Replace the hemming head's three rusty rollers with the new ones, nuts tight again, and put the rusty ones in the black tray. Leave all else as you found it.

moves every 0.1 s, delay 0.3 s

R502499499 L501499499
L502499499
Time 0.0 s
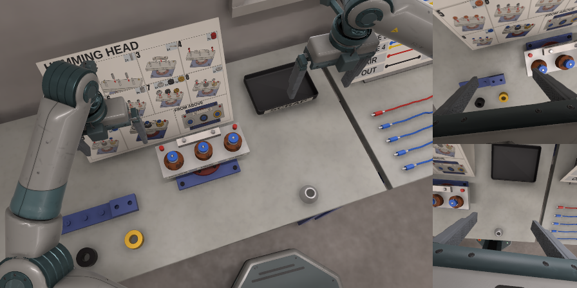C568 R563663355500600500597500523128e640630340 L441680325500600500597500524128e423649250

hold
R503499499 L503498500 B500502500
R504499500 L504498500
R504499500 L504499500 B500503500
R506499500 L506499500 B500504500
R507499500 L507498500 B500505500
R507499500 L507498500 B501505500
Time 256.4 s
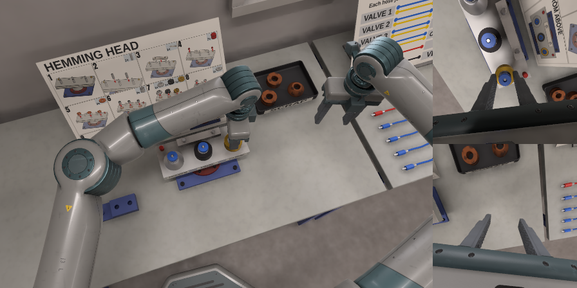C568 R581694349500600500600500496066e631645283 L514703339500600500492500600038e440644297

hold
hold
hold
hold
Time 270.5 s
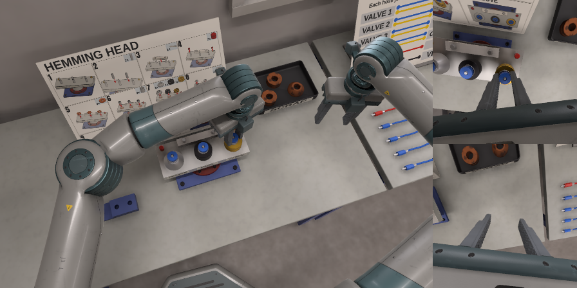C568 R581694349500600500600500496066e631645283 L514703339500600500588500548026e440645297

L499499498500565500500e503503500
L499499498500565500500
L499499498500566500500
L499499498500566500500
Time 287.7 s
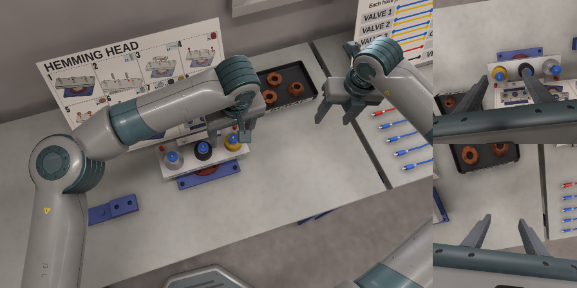C568 R581694349500600500600500496066e631645283 L510685331500600501407500464080e434632295

L495491488499493500500
L497495494
hold
hold
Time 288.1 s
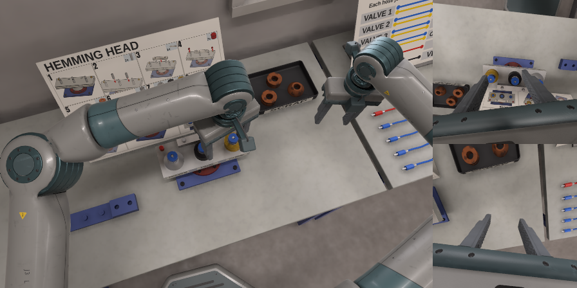C568 R581694349500600500600500496066e631645283 L507677322500600501416501446080e428625293

hold
hold
hold
hold
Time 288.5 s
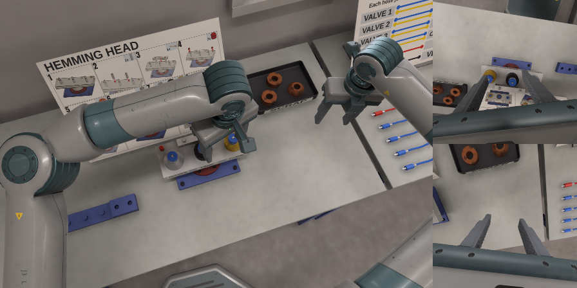C568 R581694349500600500600500496066e631645283 L506676321500600500417501444080e427624293

hold
hold
hold
hold
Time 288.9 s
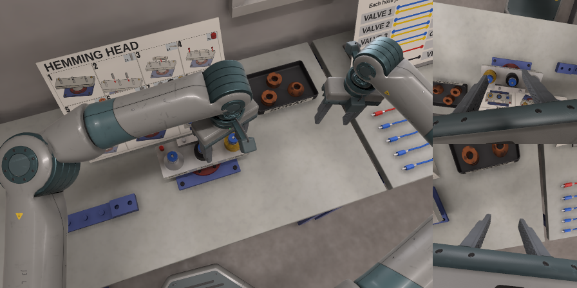C568 R581694349500600500600500496066e631645283 L506676321500600500417500444080e427624293

hold
hold
hold
hold
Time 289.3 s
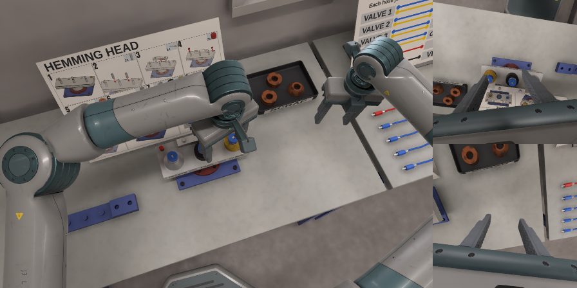C568 R581694349500600500600500496066e631645283 L506676321500600500417500444080e427625293

done
